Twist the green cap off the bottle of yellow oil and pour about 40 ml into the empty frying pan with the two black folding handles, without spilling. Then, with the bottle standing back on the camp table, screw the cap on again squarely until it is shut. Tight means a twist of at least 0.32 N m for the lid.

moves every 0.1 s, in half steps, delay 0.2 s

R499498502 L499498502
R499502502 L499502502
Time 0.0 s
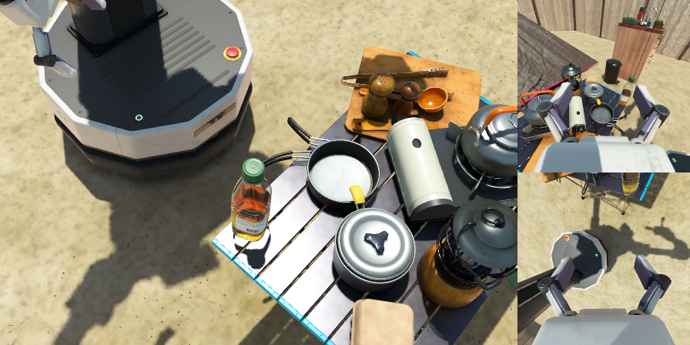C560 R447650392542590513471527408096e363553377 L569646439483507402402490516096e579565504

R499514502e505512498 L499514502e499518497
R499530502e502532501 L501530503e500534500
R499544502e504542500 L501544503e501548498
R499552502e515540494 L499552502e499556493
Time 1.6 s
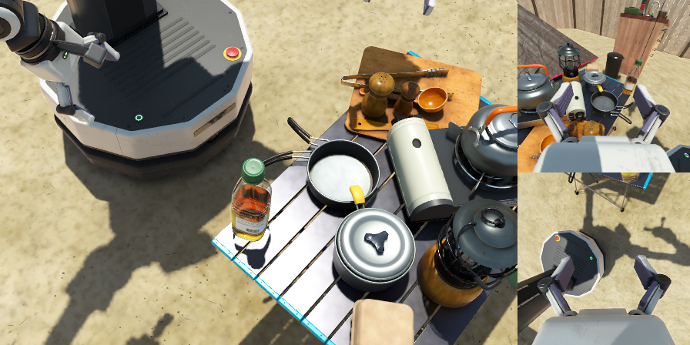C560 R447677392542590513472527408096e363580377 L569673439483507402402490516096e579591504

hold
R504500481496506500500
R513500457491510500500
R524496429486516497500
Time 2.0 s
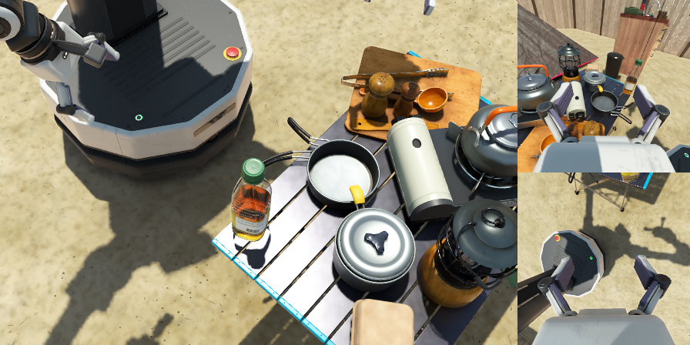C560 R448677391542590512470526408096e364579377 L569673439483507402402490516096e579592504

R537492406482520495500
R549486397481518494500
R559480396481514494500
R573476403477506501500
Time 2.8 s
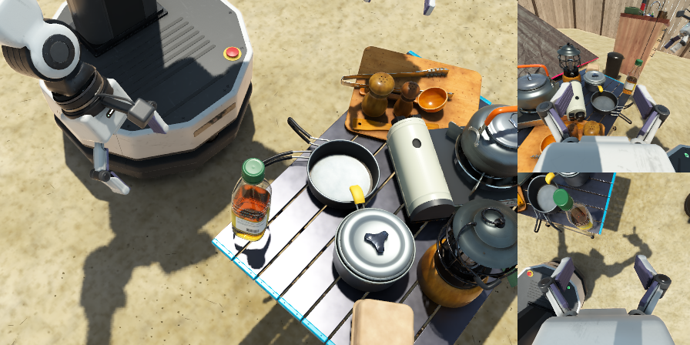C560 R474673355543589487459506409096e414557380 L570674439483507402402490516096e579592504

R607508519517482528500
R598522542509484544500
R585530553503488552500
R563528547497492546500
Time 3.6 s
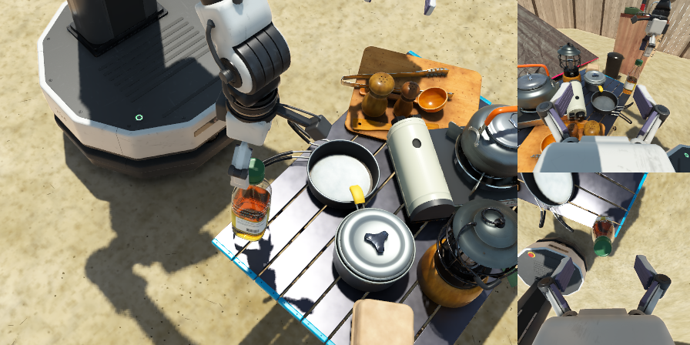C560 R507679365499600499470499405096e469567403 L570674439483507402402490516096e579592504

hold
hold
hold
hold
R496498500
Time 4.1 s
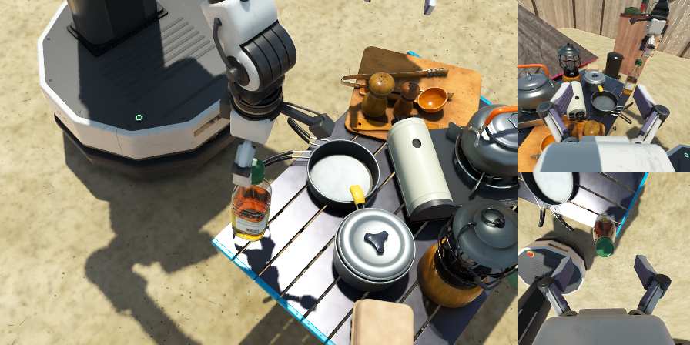C560 R507680365500600500470500405096e469567403 L570674439483507402402490516096e579592504

hold
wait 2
R498508499500500500489
R498518499500500500467
R500530500
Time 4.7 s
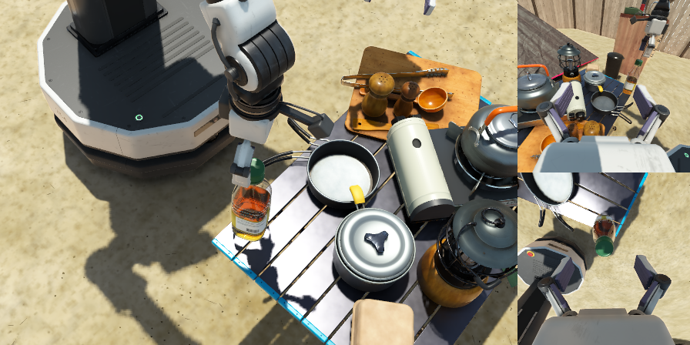C560 R507680365500600500470500405096e469567403 L570673439483507402402490516096e579592504

R501536498500500500468
R499532497
R498524499
hold
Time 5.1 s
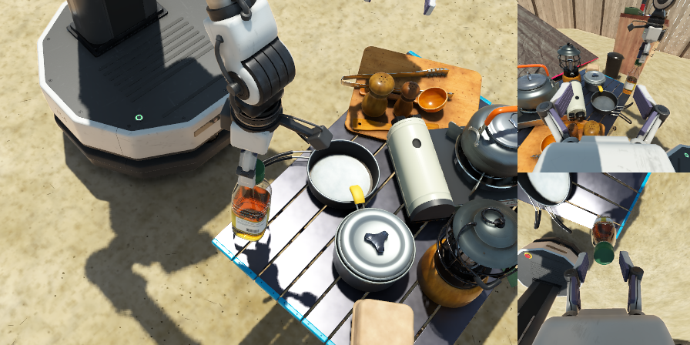C560 R507687365499600500470500405053e471573401 L570674439483507402402490516096e579592504

hold
R497498501
R497500501500500500460
R498500499500500500460
R500498500500500500460
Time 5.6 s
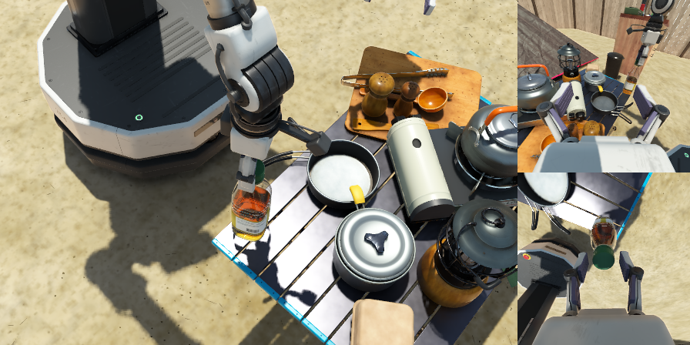C560 R507689365500600500470500405053e471574400 L570673439483507402402490516096e579592504

hold
hold
R497498501501500498460
R497498501501500498490
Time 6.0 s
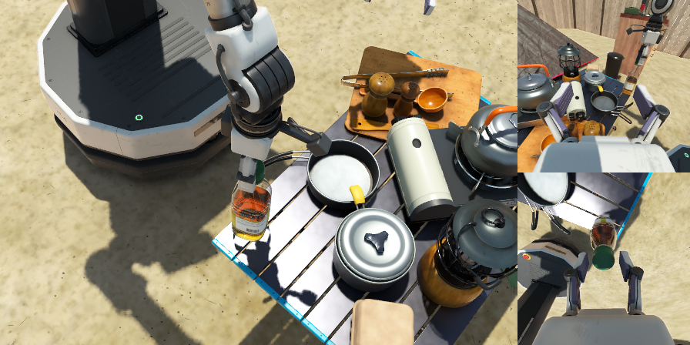C560 R508689365499600500470500405038e471574400 L570674439483507402402490516096e579592504

R497498501500500500490
R499498502500500500490
hold
hold
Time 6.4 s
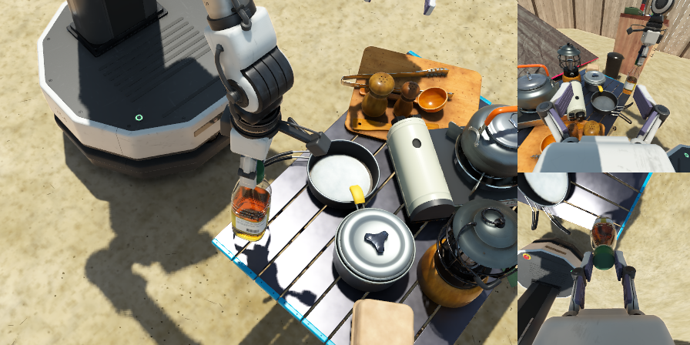C560 R507689365500600500470500405035e471574400 L570674439483507402402490516096e579592504

hold
hold
R497502501
R497508501
R497514501
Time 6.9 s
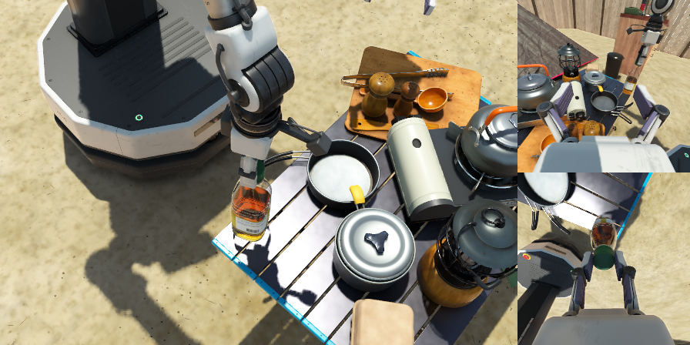C560 R508689365500600500470500405035e471574400 L570674439483507402402490516096e579592504

R497520501
R497524501500492500500
R497530501500480500500
R497532501501462498500
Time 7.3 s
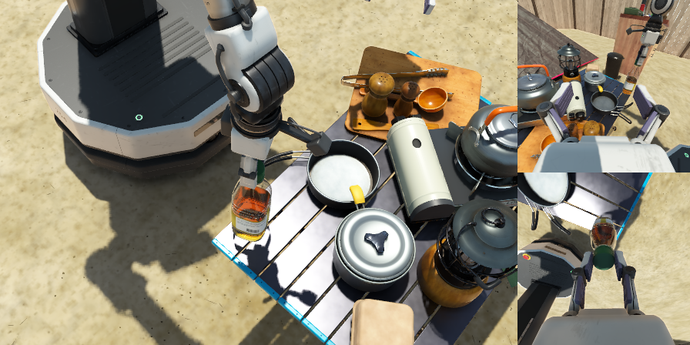C560 R508689365499600500471499404035e471574400 L569673440483507402402490516096e579592504

R496534500503444499500
R495534502502426501500
R495536502502410501500
R494536503503398502500
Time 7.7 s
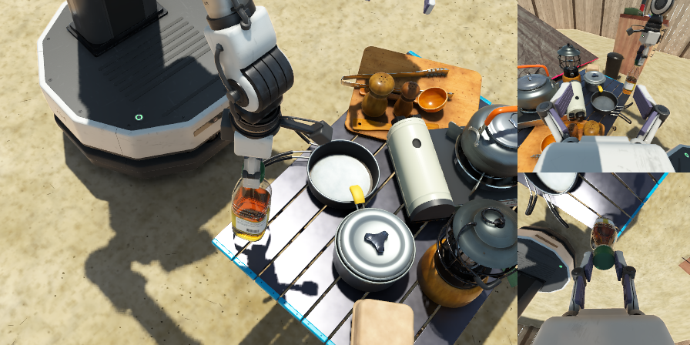C560 R508689364500600500502500400035e471575400 L569673440483507402402490516096e579592504

R494534503502396504500
R494536503501396503500
R491536504501396503500
R491536504502398504500
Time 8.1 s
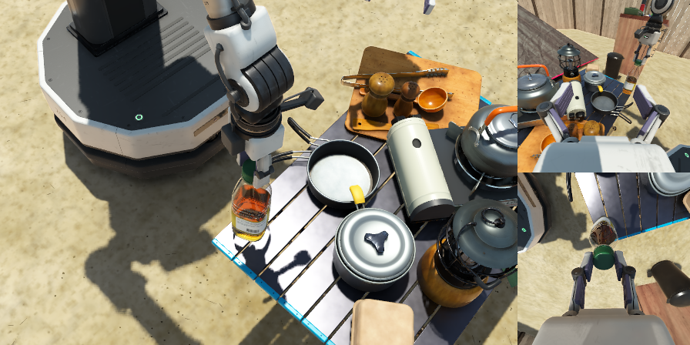C560 R508689364500600499568500427035e471575400 L570673440483507402402490516096e579592504

R491536504502396504500
R491536504501396503500
R493536505501396503500
R493536505501398503500
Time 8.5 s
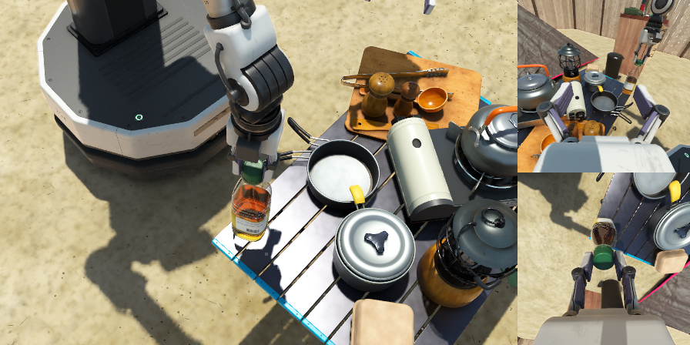C560 R508689364500600499600500494035e471574400 L570673440483507402402490516096e579592504

R491536504502396504500
R491536504502396504500
R492536502502396504500
R494536503502396504500
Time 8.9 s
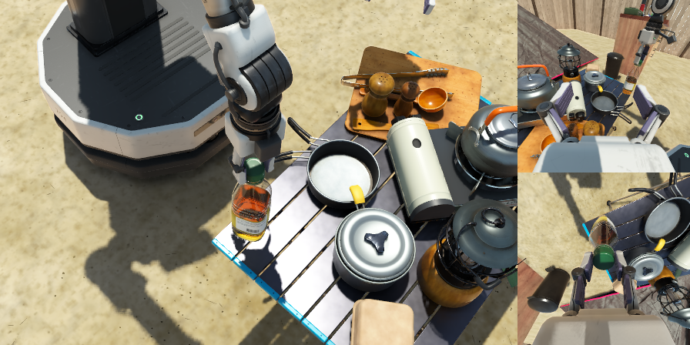C560 R508688364501600499577500564035e471574400 L569673440483507402402490516096e579592504

R494536503501396503500
R494536503501396503500
R491536504501396503500
R491536504502396501500
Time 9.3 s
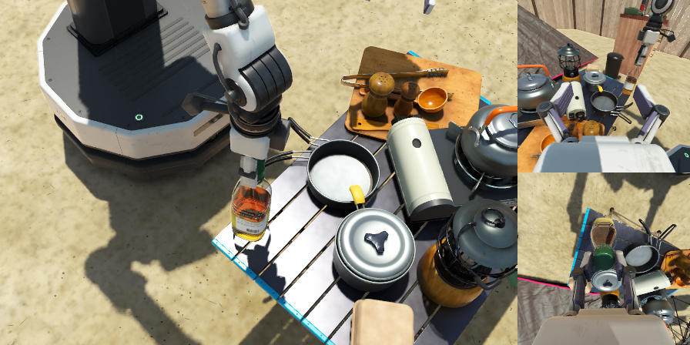C560 R508688364501600500512500599035e471574400 L569673440483507402402490516096e579592504

R493536505503396502500
R493536505502396504500
R493536505502396504500
R493536505502396504500
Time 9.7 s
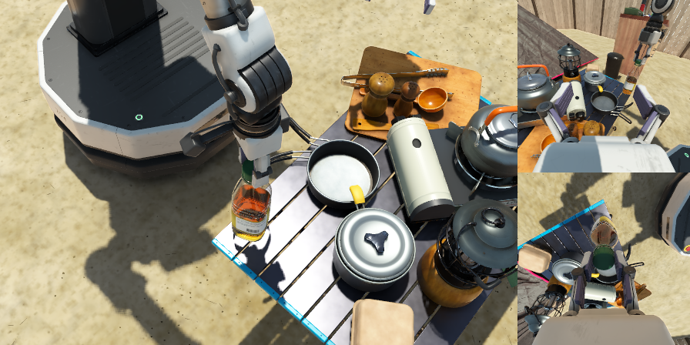C560 R508688365501600501440500580035e471574399 L569673440483507402402490516096e579592504

R491536504502396504500
R491536504502406504500
R493536505502424504500
R493536505503446502500
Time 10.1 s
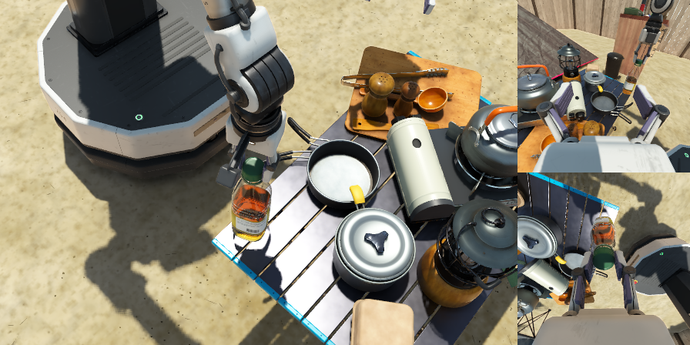C560 R508688364500600501402500518035e471575399 L570673440483507402402490516096e579592504

hold
R493536505501492503500
hold
hold
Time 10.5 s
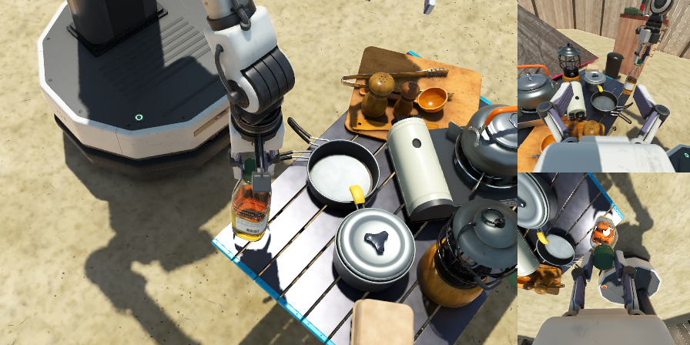C560 R508688365500600501401500487035e471575400 L569673440483507402402490516096e579592504

R494524503
R495514502
R495504502
R497494501
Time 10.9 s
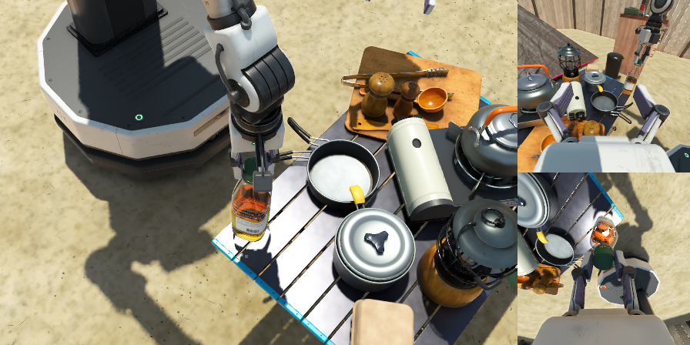C560 R508688364499600501401500486035e471574400 L570673439483507402402490516096e579592504

R497482501
R497470501
R496470502
R497478501
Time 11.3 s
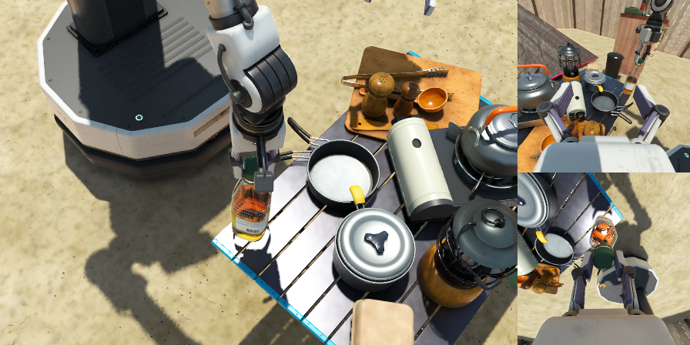C560 R508686364498600501401499486035e470571401 L570673439483507402402490516096e579591504

R500488500
hold
hold
R497500501
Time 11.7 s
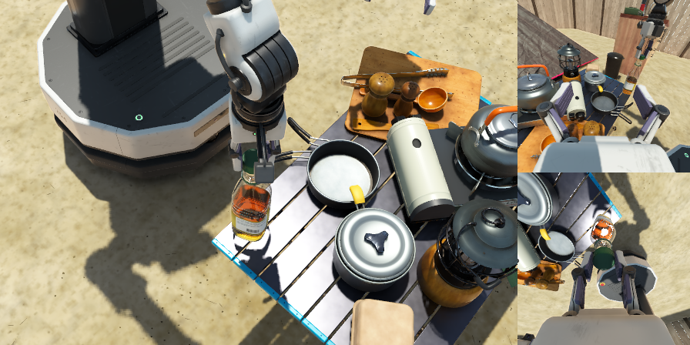C560 R508682364498600501401499486035e470569402 L570673439483507402402490516096e579591504

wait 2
R505498507499518497500
R512496519498542496500
R522494531497568498500
R530492540500588500500
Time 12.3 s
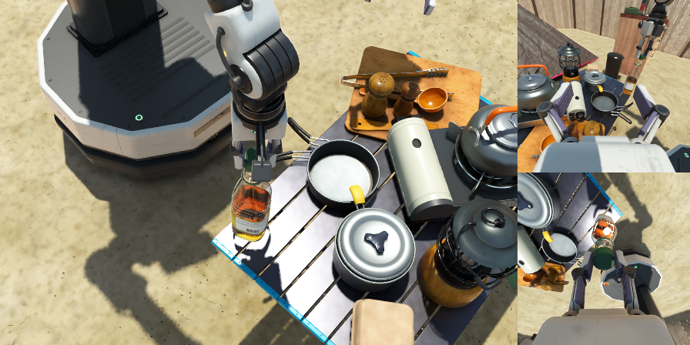C560 R509681366500600501400500501035e471569404 L570673439483507402402490516096e579592504

R537492544501602498500
R538496547501610498500
R534504545501610498500
R530514540501610498500
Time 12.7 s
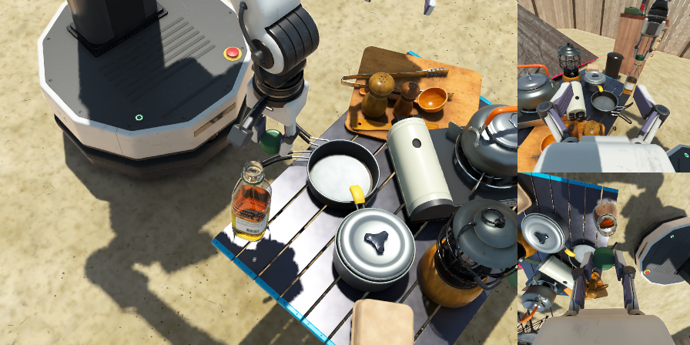C560 R517680375500600500426500567035e477568413 L570673439483507402402490516096e579592504

R523536532503610499500
R517560523503610499500
R509590512500610500500
R502612504498608499500
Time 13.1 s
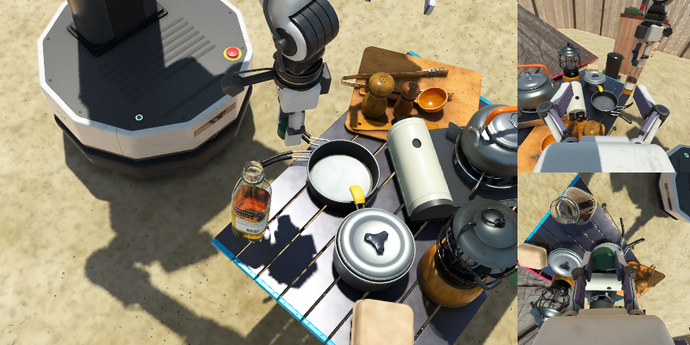C560 R523688382500600500499500600035e482575417 L570673439483507402402490516096e579592504

R497620501498606499500
R496620500498600499500
R496620500499574497500
R498620499499542497500
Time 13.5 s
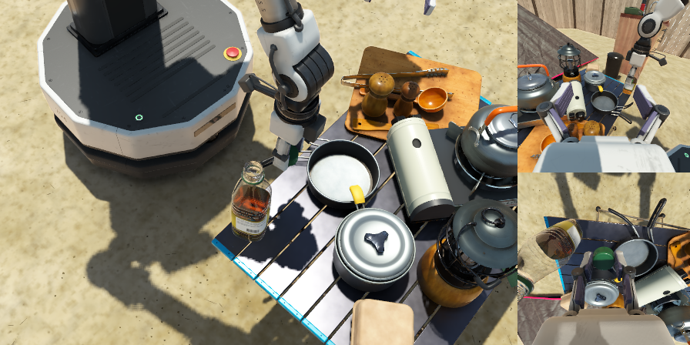C560 R523713383499600500570501571035e486595410 L570673439483507402402490516096e579591504

R498604499498518499500
R497582498
R497554498
R498532499
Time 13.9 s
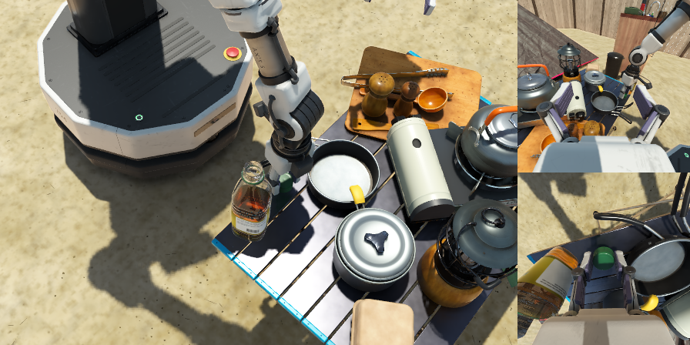C560 R523736383499600500583501556035e486615406 L570674439483507402402490516096e579591504

R498512499
R497502501498500499519
hold
hold
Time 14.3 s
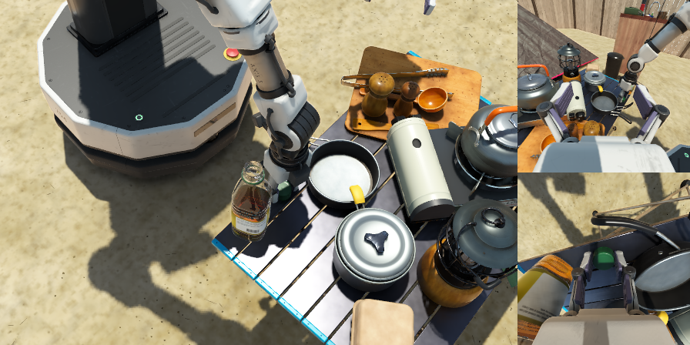C560 R523740383500600500583500556039e486620406 L570673439483507402402490516096e579592504

hold
hold
hold
R498480499
R496460500500498500500
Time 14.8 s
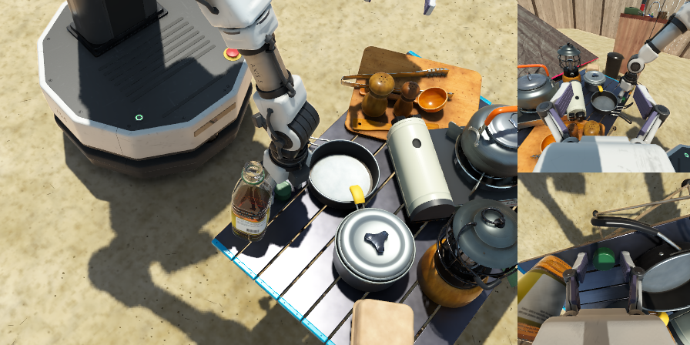C560 R523740383500600499583501556055e486620406 L570674439483507402402490516096e579592504

R486442504494488499500
R472436509488474498500
R457448515481458496500
R449466517480448495500
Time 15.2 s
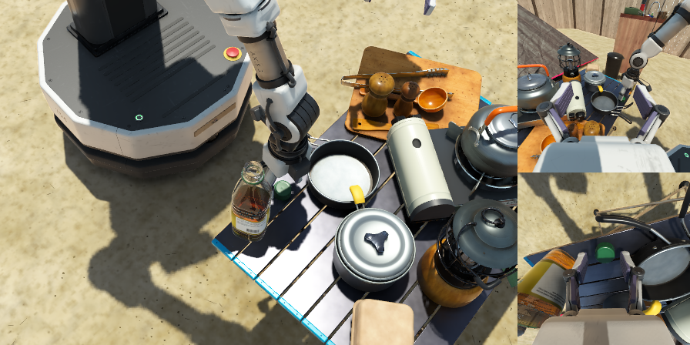C560 R521731383501600496579502561055e487606409 L570674439483507402402490516096e579592504

R443478520483446490500
R440482517486448485504
R440482509491452479500
R443482503499460474508
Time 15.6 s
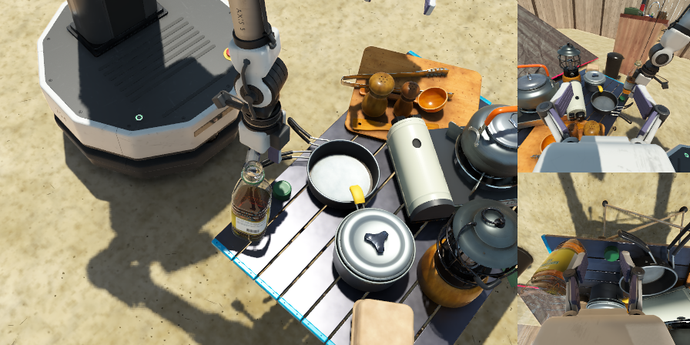C560 R510724387511598484552508585055e487595412 L570674439483507402402490516096e579592504

R447484488502472464500
R453484473503484458512
R456482459501494450500
R460480450495500444514
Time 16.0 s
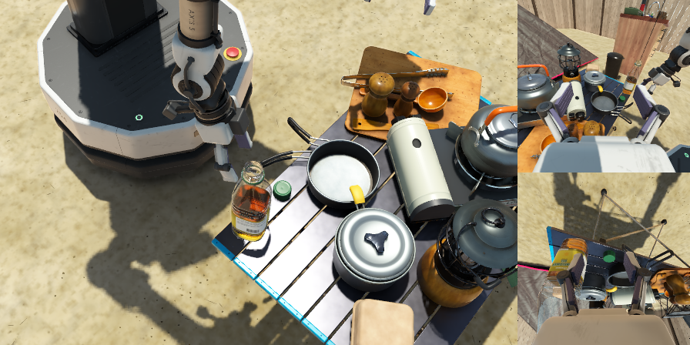C560 R498720386537592487529502596070e475592395 L570674439483507402402490516096e579592504

R463480444487502446500
R466482446482504451506
R471486458483504461500
R480490470487502474500
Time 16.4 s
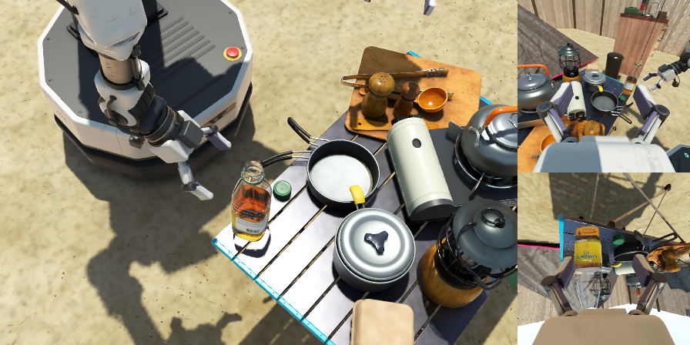C560 R490716376569571483527497596094e452601374 L570673439483507402402490516096e579592504

R490496485493502489500
R496498495496502495500
R500498500
hold
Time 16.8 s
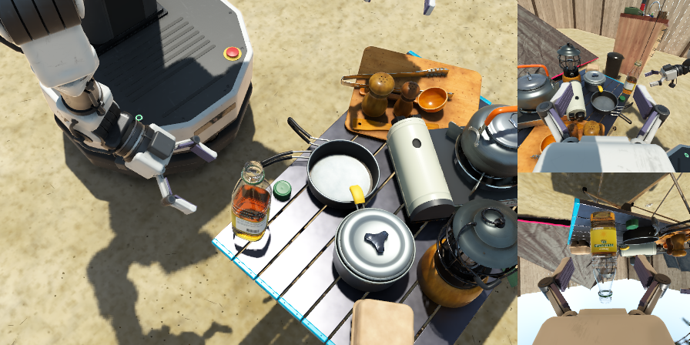C560 R487715371578558477528500596096e446606370 L569673439483507402402490516096e579592504

hold
hold
R502500501
hold
hold
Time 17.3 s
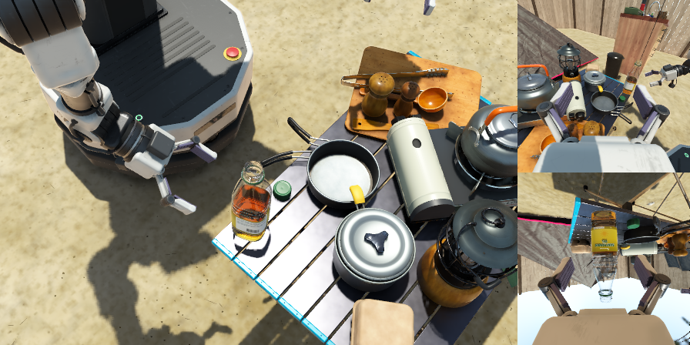C560 R487715371579557477528500596096e446606370 L569673439483507402402490516096e579592504

hold
R510500499
R521504496500498500500
R534508492
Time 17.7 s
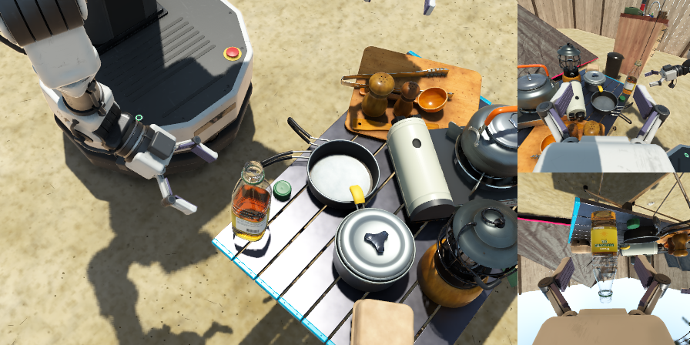C560 R488715370579557477528500596096e447606370 L569673439483507402402490516096e579592504

R545512489499498502495
R555514485
R557514484500500500496
R555512485
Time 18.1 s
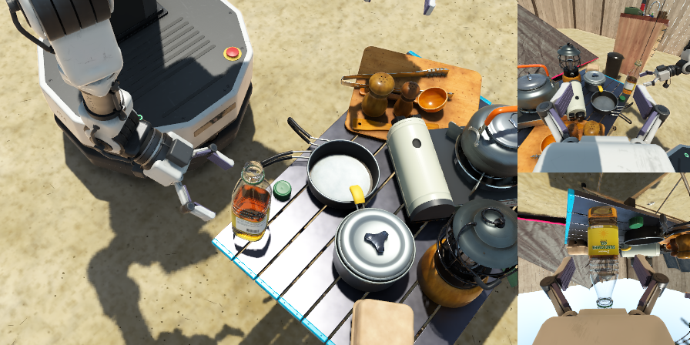C560 R497718368579558478527501596091e455608375 L570674439483507402402490516096e579592504

R551510487500502500500
R538508489
R525506493501502498500
R512502495
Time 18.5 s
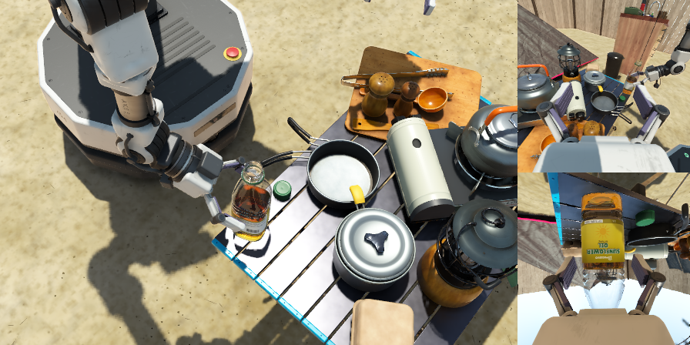C560 R508721365578558477528500596089e462611379 L570674439483507402402490516096e579592504

R503498499
hold
R499498502500500500465
hold
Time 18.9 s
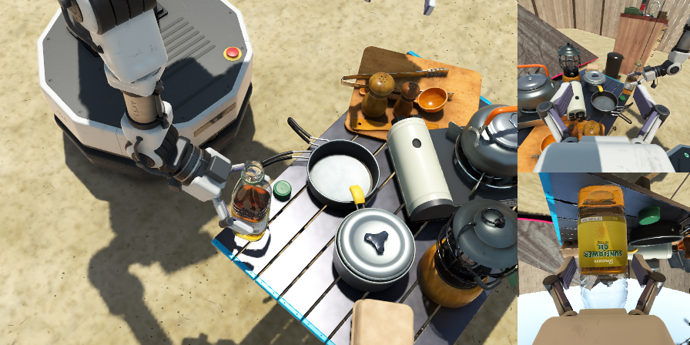C560 R510721364579557477528499596089e463611380 L570673439483507402402490516096e579592504

hold
hold
hold
hold
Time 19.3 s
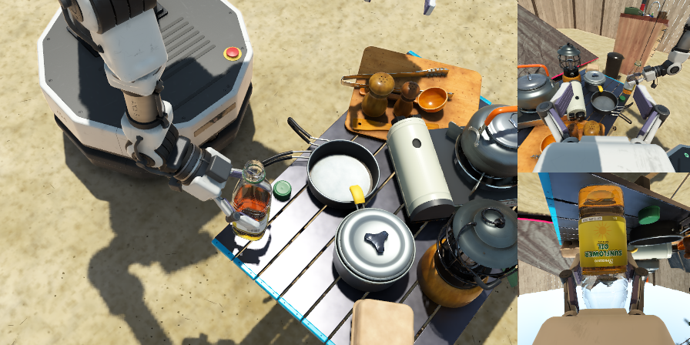C560 R510721364579557477528499596058e463611380 L570673439483507402402490516096e579592504

hold
R497500501500500500496
hold
hold
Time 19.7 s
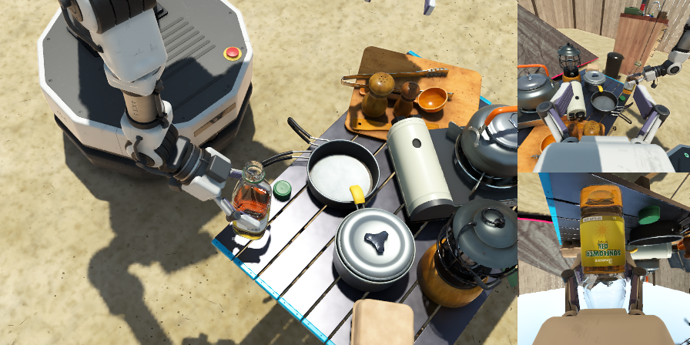C560 R510721364579557477528499596057e463611380 L570674439483507402402490516096e579592504

hold
R500500500
hold
hold
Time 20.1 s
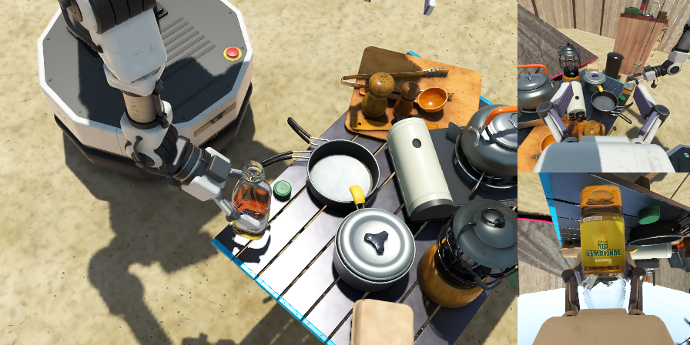C560 R510721364579557477528499596057e463611380 L570673439483507402402490516096e579592504

R498484499495500502500
R500470500492500502500
R507456499485502503500
R515454502478502506500
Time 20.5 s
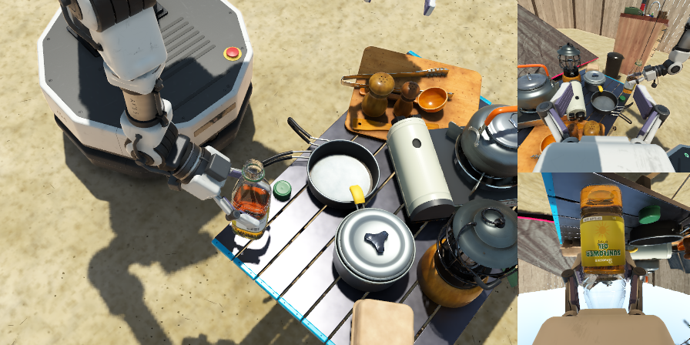C560 R510718364578557476528503596057e463608380 L570674439483507402402490516096e579592504

R525466500470504508500
R532482500467506509500
R537494500466508511500
R539498499466508511500
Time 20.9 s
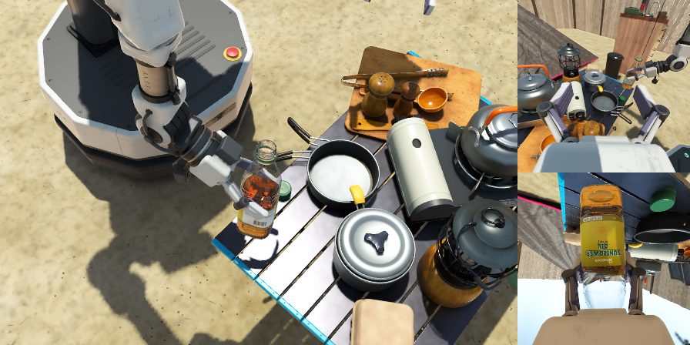C560 R515712364574556462530523593057e471603388 L570673439483507402402490516096e579592504

R538500501465508513500
R538500501465508513500
R538498501466506511500
R538500501465506513500
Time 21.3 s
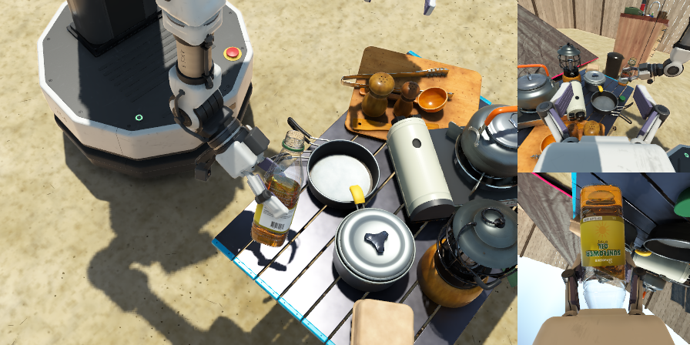C560 R523712363566550444531549581057e482606400 L570674439483507402402490516096e579592504

R538500501465508513500
R538500501467508514500
R534502501467506514500
R531504499467506514500
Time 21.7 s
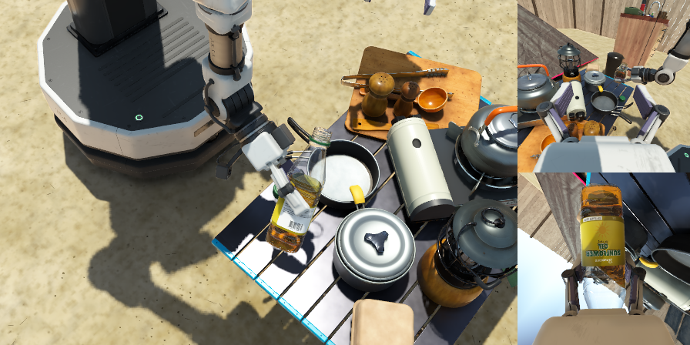C560 R532713363558541430529570565057e488613410 L570674439483507402402490516096e579592504

R521506496467504514500
R514506496469504515500
R504508493473502512500
R499510493475500511500
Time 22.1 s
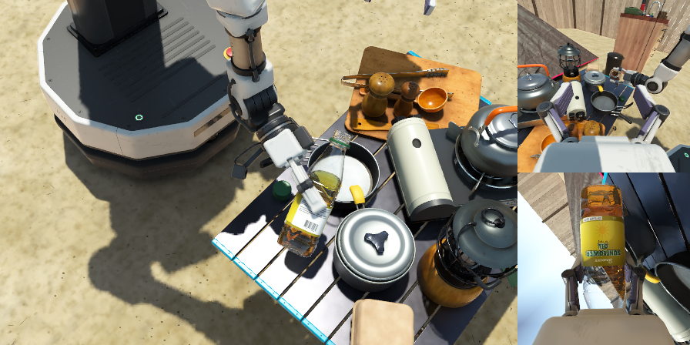C560 R537714362552529420522586545057e490622414 L570674439483507402402490516096e579592504

R496512491478500511500
R494510490478500511500
R493506492482500508500
R495504497488500505500
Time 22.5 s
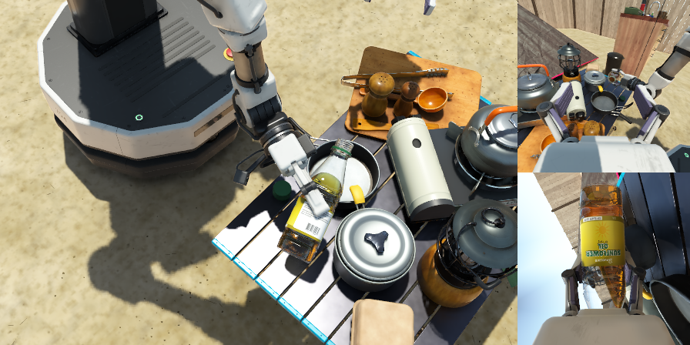C560 R537717360550519415514594530057e488631414 L570674439483507402402490516096e579592504

R496502500494500503500
hold
hold
hold
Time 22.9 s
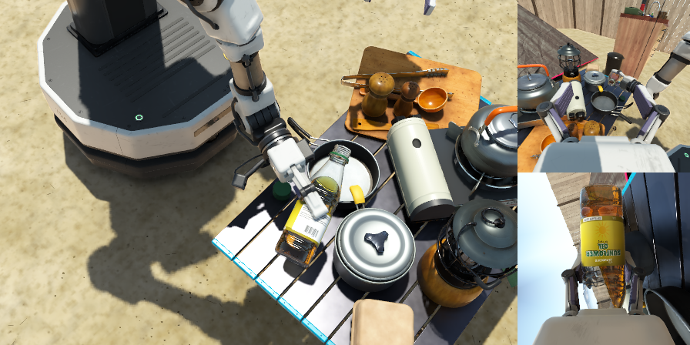C560 R536718359549515414512596524057e487634413 L570674439483507402402490516096e579592504

hold
hold
hold
R498496499
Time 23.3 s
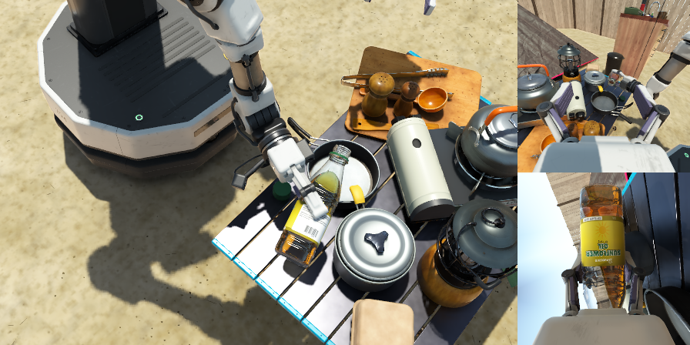C560 R536718359549516414512596524057e487634413 L570674439483507402402490516096e579592504

hold
hold
R497496501
hold
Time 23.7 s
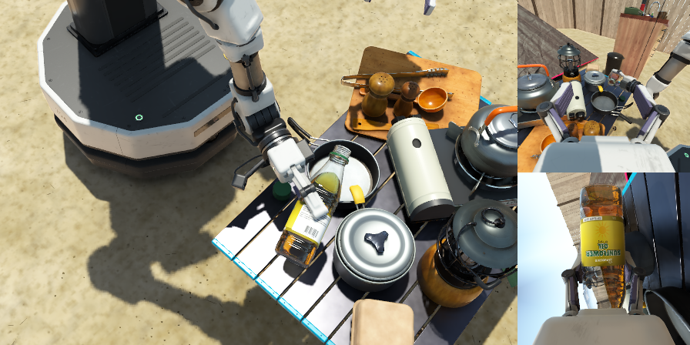C560 R536718359549516414512596524057e487634413 L570674439483507402402490516096e579592504

hold
hold
hold
hold
